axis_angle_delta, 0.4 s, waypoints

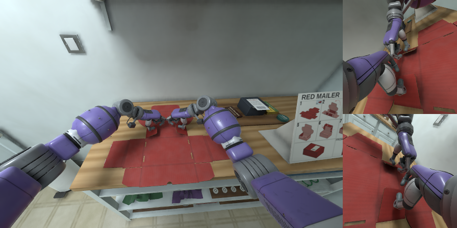R 601 -60 27, 8 15 -99, 41 90 17, 14, tips 17 26 106, 17 67 107, 6 43 73, -10 40 65. L 601 38 27, 7 -16 -98, -42 89 -17, 14, tips 17 -26 106, 18 -67 107, 6 -44 73, -10 -40 65. Base. Head -4 40. Camera 162 -6 488, 76 -5 -64, -7 -100 0

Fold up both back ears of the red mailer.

right position: -0.1 0.3 -0.4; rotation: 0.43 -0.79 -0.44 0.2; gripper: 1.8; thumb: 0.1 -0.3 0.2; index: 0.0 0.3 0.0; middle: 0.0 0.0 0.2; ring: 0.0 0.0 0.1
left position: -0.1 -0.3 -0.4; rotation: -0.17 -0.96 0.23 0.2; gripper: 1.8; thumb: 0.0 0.3 0.2; index: 0.0 -0.2 0.1; middle: 0.0 0.0 0.2; ring: 0.0 0.0 0.1
base: 0.0 0.0 0.0
